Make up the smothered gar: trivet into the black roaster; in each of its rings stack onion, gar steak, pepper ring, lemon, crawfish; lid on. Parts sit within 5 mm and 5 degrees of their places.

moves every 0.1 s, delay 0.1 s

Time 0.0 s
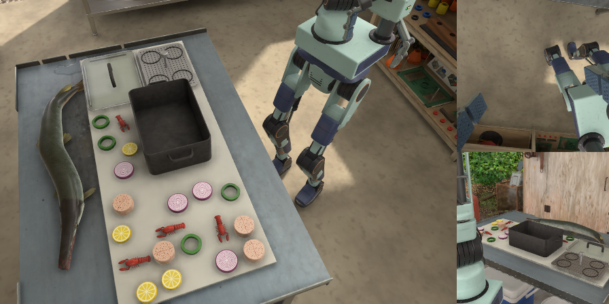C554 R598654448500600500433500574138e597571535

hold
B501501499
B505505495
B510510489
B515516484
B519521480
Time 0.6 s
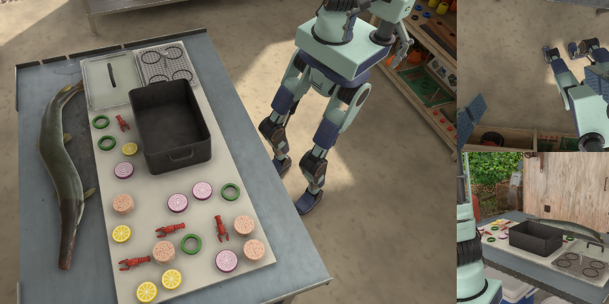C554 R595654444500600500435500576138e597571530

B523524476
B526527471
B530531468
B532533466
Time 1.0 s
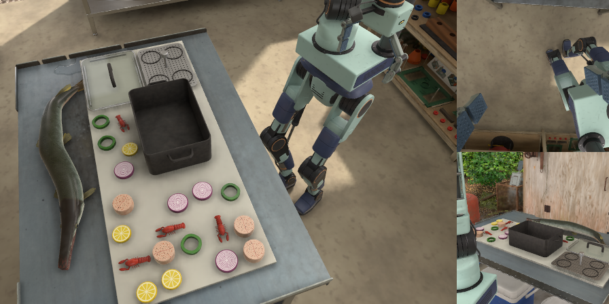C554 R587654430500600500441500581138e595571515

B534535464
B534535463
B535535463
B534535464
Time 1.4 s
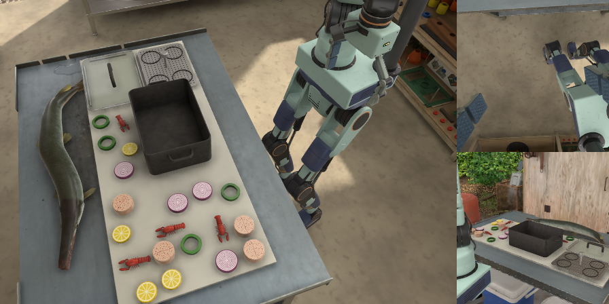C554 R575654411500600500450500587138e592571494

B533534465
B531532467
B529529469
B525526473
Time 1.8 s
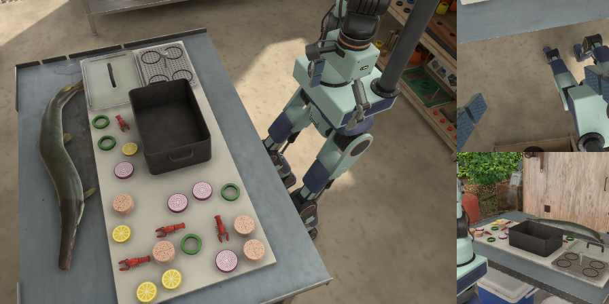C554 R560654394500600500459500591138e586571476

B521522477
B517518482
B513514486
B508509491
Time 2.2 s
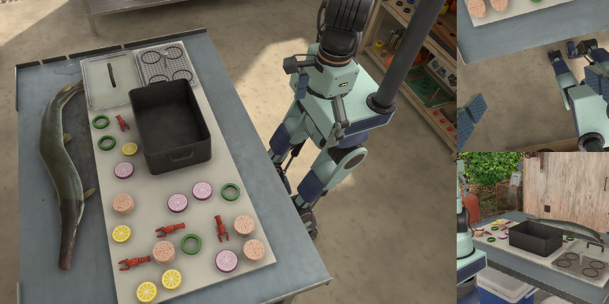C554 R550654385500600500465500594138e582571466

hold
hold
hold
hold
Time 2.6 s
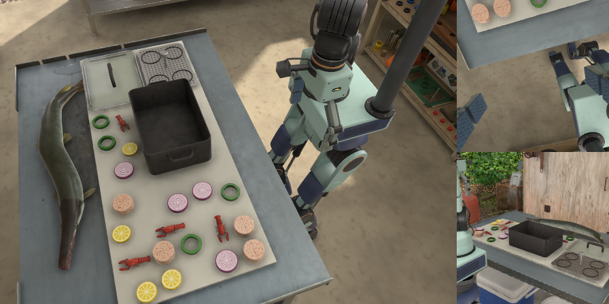C554 R549654384500600500466500594138e582571465

hold
R497491504
R493484510500500500460
R483490523500500500460
